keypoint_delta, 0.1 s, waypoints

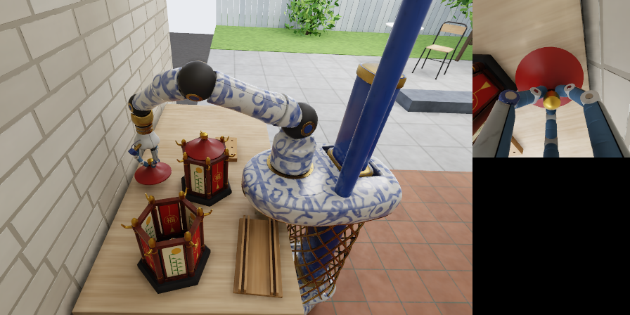R -305 660 829, 0 100 1, -70 -1 71, 16, tips 0 -16 145, 14 8 146, -14 8 146. Base. Camera 765, 3 60 80, 100 -4 0

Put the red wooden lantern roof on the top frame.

R515469458488500511507500491t500509495i485492492m514492492 B501500500
